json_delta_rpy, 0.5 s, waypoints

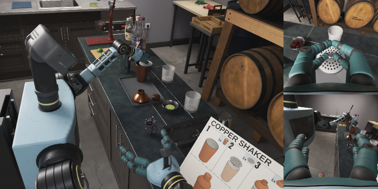R 305 -183 308, -19 98 -7, 98 19 10, 112, tips 19 -66 131, 19 66 131, -19 66 131, -19 -66 131. L 570 614 189, 81 29 -51, 34 -94 0, 0, tips 19 8 128, 19 -4 127, -19 -11 130, -19 13 130. Base. Camera 131 -642 812, 27 79 -55, 96 -28 6

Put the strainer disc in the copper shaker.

{"right": {"position": {"x": 0.0, "y": 0.4, "z": 0.1}, "rotation": {"roll": -0.1, "pitch": 0.1, "yaw": 0.0}}, "left": {"position": {"x": -2.4, "y": 54.6, "z": -9.7}, "rotation": {"roll": 0.2, "pitch": -0.1, "yaw": 0.7}, "grip": 0.06, "thumb": {"thumb_x": 0.0, "thumb_y": 4.8, "thumb_z": 1.9}, "index": {"index_x": 0.0, "index_y": -6.8, "index_z": 3.0}, "middle": {"middle_x": 0.0, "middle_y": 3.0, "middle_z": -1.0}, "ring": {"ring_x": 0.0, "ring_y": -3.2, "ring_z": -1.0}}, "base": {"forward": 0.0, "left": 0.1, "turn_left": 0.0}}
